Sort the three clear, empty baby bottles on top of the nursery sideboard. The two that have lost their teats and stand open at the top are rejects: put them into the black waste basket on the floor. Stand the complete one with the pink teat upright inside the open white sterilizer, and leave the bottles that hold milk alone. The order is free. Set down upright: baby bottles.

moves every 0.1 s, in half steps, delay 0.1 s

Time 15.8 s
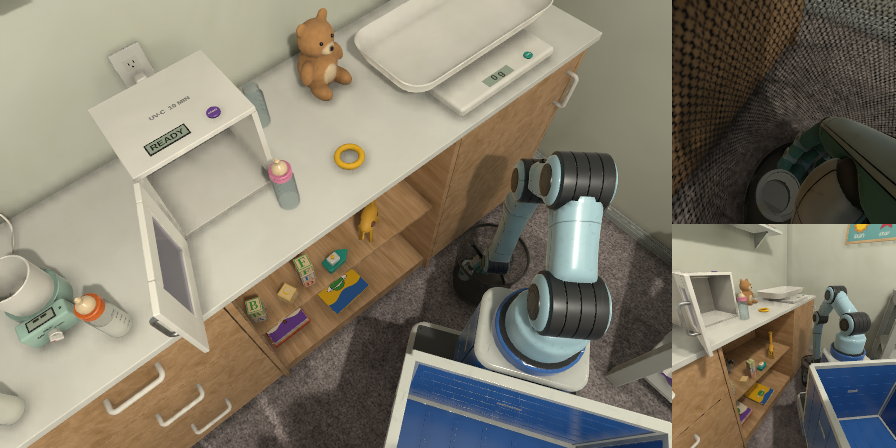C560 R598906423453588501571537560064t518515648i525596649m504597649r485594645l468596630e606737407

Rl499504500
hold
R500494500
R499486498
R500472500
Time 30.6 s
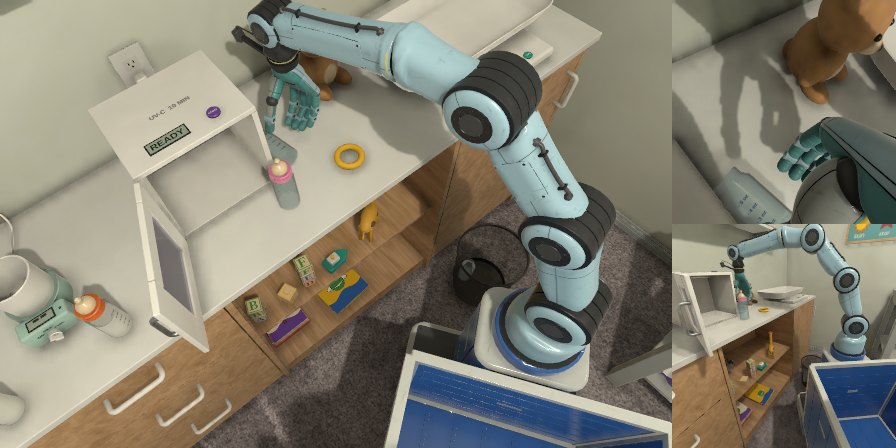C560 R451693427467582454547557567060t518517648i525595649m505595649r486596645l467597630e543618362

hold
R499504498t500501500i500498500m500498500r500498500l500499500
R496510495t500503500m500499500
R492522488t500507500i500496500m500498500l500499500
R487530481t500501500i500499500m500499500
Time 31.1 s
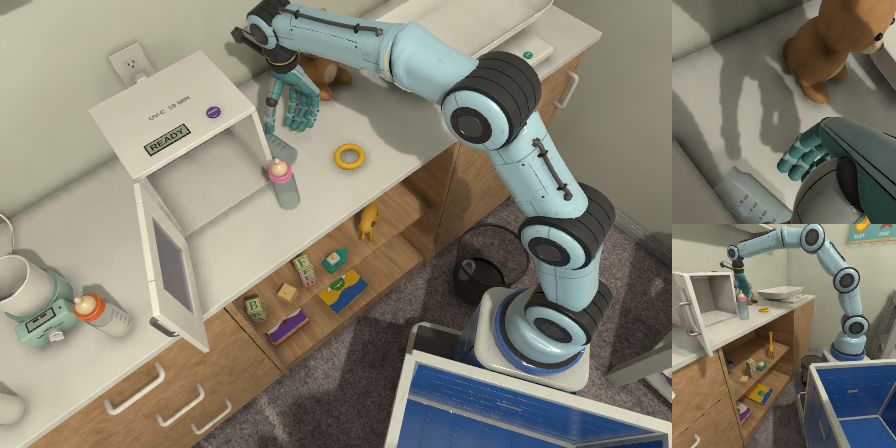C560 R451694427467582454547557568058t518518648i525594649m505594649r486594645l467597630e543618362

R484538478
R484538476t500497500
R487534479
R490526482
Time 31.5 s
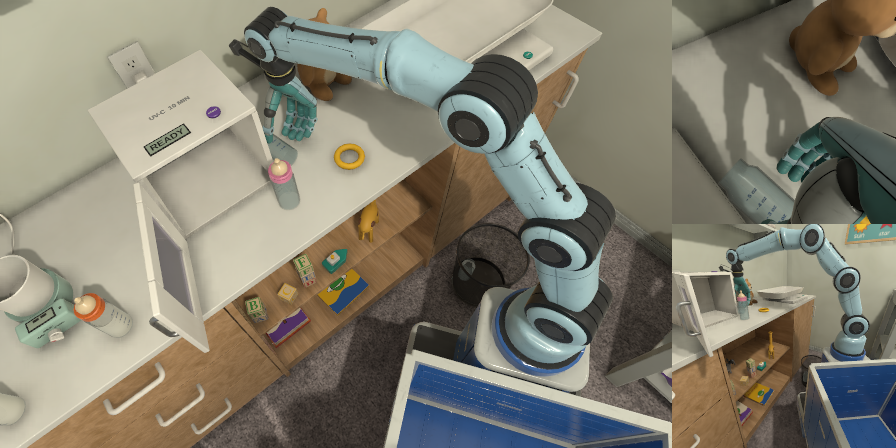C560 R448699423467582454547557568055t518519648i525592649m505593649r486594645l467596630e542619361

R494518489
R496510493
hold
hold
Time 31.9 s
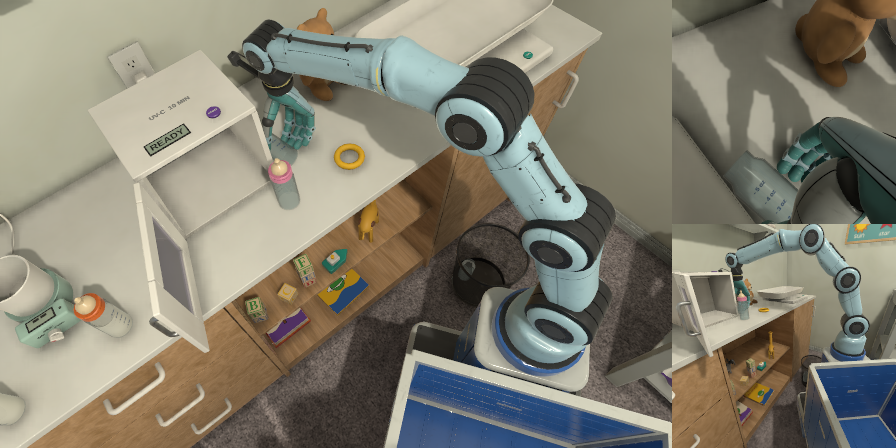C560 R447703421467582454547557568056t518519648i525592649m505593649r486594645l467596630e541619361

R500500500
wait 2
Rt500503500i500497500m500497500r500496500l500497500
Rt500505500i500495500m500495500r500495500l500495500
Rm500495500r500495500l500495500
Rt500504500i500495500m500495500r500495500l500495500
